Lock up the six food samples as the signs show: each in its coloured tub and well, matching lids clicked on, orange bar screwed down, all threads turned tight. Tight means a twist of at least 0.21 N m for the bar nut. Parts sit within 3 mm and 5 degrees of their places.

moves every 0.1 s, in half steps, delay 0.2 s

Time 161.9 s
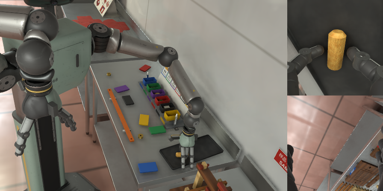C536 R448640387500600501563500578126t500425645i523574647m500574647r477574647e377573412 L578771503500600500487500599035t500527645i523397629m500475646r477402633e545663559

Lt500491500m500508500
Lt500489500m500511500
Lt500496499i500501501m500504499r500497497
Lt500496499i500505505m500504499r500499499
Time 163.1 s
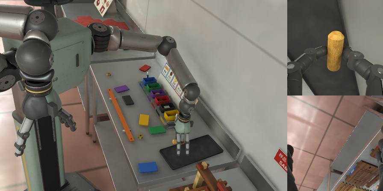C536 R448640387500600501563500578126t500425645i523574647m500574647r477574647e377573412 L568759525501600500485500599017t500518645i523408637m500483646r477404635e541656581

L453484606500494500500i500501501r500501500
L450484609500494500500
L450484609500494500500r500502501
L451484611502494501500r500504503
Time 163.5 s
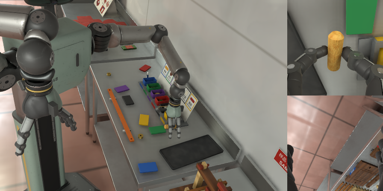C536 R448640387500600501563500578126t500425645i523574647m500574647r477574647e377573412 L559756546501600500481500598017t500518645i523409638m500483646r477405635e530651604

L453486612502494501500
L457486613500494500500e418474572
L462488614500494500500e412478567
L466490618500494500500e410478558
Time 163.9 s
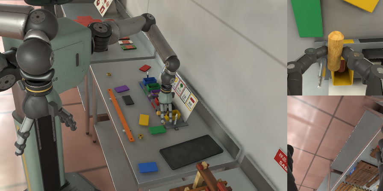C536 R448640387500600501563500578126t500425645i523574647m500574647r477574647e377573412 L549753570501600500477500597017t500518645i523409638m500483646r477409638e513645622

L472492615500494500500e419478544
L477494621502492501500
L482496621502492501500
L486498619500494500500
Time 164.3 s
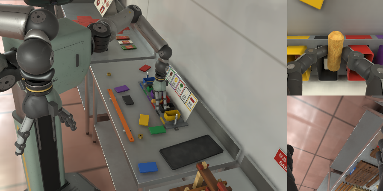C536 R448640387500600501563500578126t500425645i523574647m500574647r477574647e377573412 L543752596500600500471500596017t500518645i523409638m500483646r477409638e494640633

L485498623500494500500
L485496618501494498500e456488512
L485496621e467494509
L485498618501496498500e478494505
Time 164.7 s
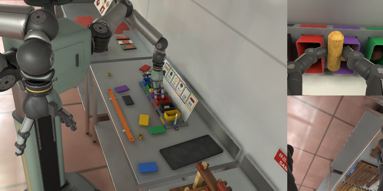C536 R448640387500600501563500578126t500425645i523574647m500574647r477574647e377573412 L541752623500600500467500594017t500518645i523409638m500483646r477409638e483635636

L486498616500494500500e487494503
L487498609e497496500
L488500595501498498500e503502500
L490504575503498500500
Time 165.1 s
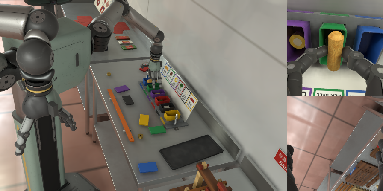C536 R448640387500600501563500578126t500425645i523574647m500574647r477574647e378573412 L538752648500600499464501593017t500518645i523409638m500483646r477409638e480634637

L490508552
L495506525
L498500509
hold
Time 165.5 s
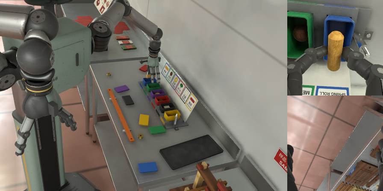C536 R448640387500600501563500578126t500425645i523574647m500574647r477574647e377573411 L537754660500600500463500593017t500518645i523409638m500483646r477409638e481636636

hold
L497514497501504498500
L497526497500508500500
L497518497
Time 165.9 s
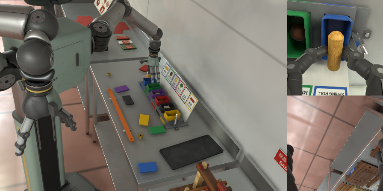C536 R448640387500600501563500578126t500425645i523574647m500574647r477574647e377573412 L537755660500600501464500593017t500518645i523409638m500483646r477409638e482636636

hold
hold
hold
L497498500
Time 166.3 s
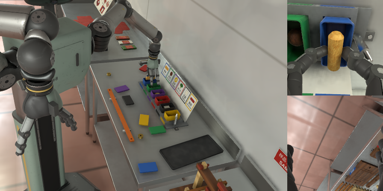C536 R448640387500600501563500578126t500425645i523574647m500574647r477574647e377573412 L537757660500600500466500594017t500518645i523409638m500483646r477409638e483637636

hold
Lt500499500m500503499
Lt500501500m500501500
Lm500499500
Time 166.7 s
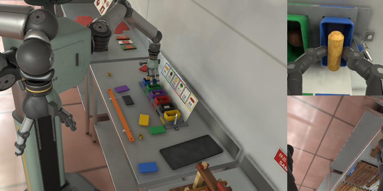C536 R448640387500600501563500578126t500425645i523574647m500574647r477574647e377573412 L537758660500600500466500594017t500518645i523409638m500483646r477409638e483637636

hold
Lt500501500m500498500
hold
Lt500503500m500498500
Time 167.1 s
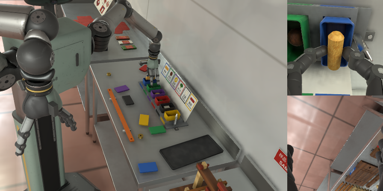C536 R448640387500600501563500578126t500425645i523574647m500574647r477574647e377573412 L537758660500600500466500594020t500519645i523409638m500482647r477409638e483637636

Lt500502500
Lt500502500i500494496r500494496
Li500491494r500491494
Lt500501500i500491493r500491493
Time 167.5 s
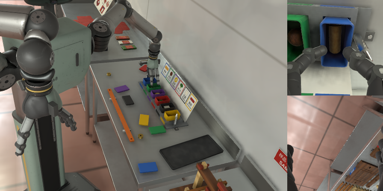C536 R448640387500600501563500578126t500425645i523574647m500574647r477574647e377573412 L537758660500600500466500594024t500521645i523408638m500480647r477408638e483637636

Li500494495
Li500496496r500496496
Lr500496496
hold
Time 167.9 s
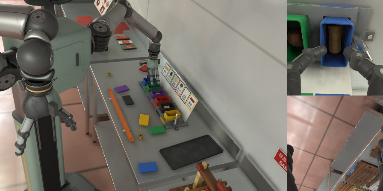C536 R448640387500600501563500578126t500425645i523574647m500574647r477574647e377573412 L537757660500600500466500594025t500522645i523399631m500480647r477401632e483637636

hold
L494486498500522500500
L490478497500544500500i500499500
L487484497500558500500
L488496495498566499500t500501500m500499500
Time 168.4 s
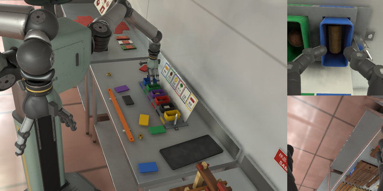C536 R448640387500600501563500578126t500425645i523574647m500574647r477574647e377573412 L536756659500600500477500597025t500522645i523398629m500480647r477401633e483634636

L488500495500570500500t500505500m500495500e503486497
L488502495500570500500t500508500m500492500e507484495
L490502497500572500500t500511500m500489500e509486495
L488502498500570500500t500512500m500488500e511484493
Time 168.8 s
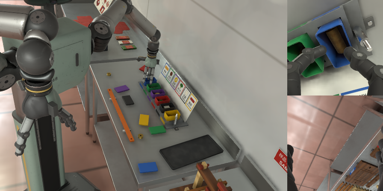C536 R448640387500600501563500578126t500425645i523574647m500574647r477574647e377573412 L534755658500600500527500596029t500524645i523397629m500477647r477401633e484630635

L488504495501570498500t500511500m500489500
L488502495501570498500
L487502494500572500500
L485506496500568500500
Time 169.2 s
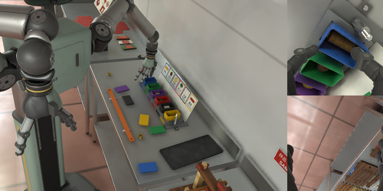C536 R448640387500600501563500578126t500425645i523574647m500574647r477574647e378573412 L532756658501600500577499564056t500537645i523397629m500463647r477401633e487627633

L488520498500542500500
L494530500
L500530500
L500524500
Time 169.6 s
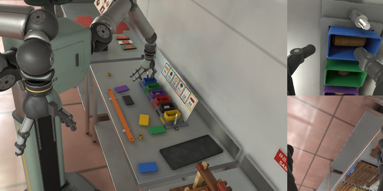C536 R448640387500600501563500578126t500425645i523574647m500574647r477574647e378573412 L530759657500600500593500536059t500539645i523397629m500462647r477401633e491627632

L498514499
Le495506503
hold
hold
